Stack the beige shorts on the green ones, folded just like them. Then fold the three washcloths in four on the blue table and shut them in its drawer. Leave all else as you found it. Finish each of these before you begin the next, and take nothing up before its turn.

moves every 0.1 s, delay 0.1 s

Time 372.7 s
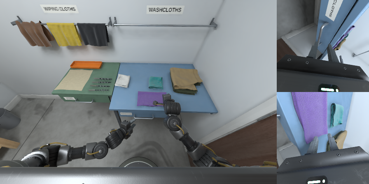C551 R548657362504563577482424563032e581644257 L493684325552549570501418557031e396635262 E500550

R478484527505480487500e514489524
R477488525504479486500e516487525
R478491522503478486500e517485525
R480495518502477486500e517484525
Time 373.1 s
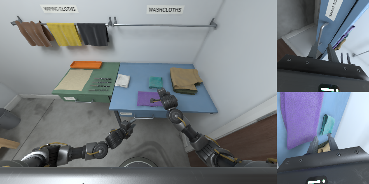C551 R540652372495558581456426550032e586639267 L493684325552549570501418557031e396635262 E500550

R484499513500477485500e517483525 L500500500
R489503509498477484500e517481526
R496508505496479484500e517479526
R502511502494480484500e517478525
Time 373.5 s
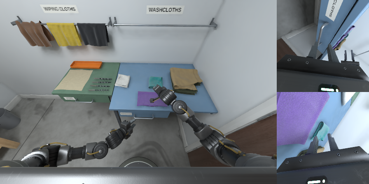C551 R534651378484559579430437533032e592633277 L493684325552549570501418557031e396635262 E500550

R510513499492481484500e516478524
R517513496491483484500e515477522
R523513493490485485500e515477520
R528512491490488485500e514478519
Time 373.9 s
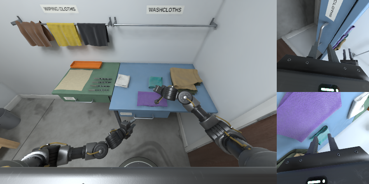C551 R537655378479570569412456518032e599625285 L493684325552549570501418557031e396635262 E500550

R531510490489490486500e513479517
R532508490490491487500e511481515
R531505490490493489500e509482513
R529504490491495490500e508485511
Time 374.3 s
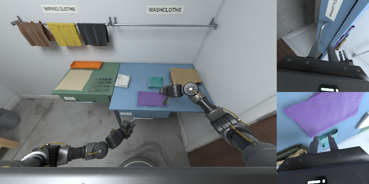C551 R548659375484581557404474509032e604617291 L493684325552549570501418557031e396635262 E500550

R526502492493496492500
R520502493494497494500
R514501495496498496500
R508499497497499497500
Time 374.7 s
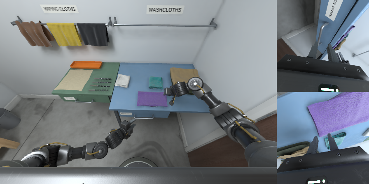C551 R557660371490587548401485505032e607612294 L493684325552549570501418557031e396635262 E500550

hold
hold
hold
R500504501500501500504
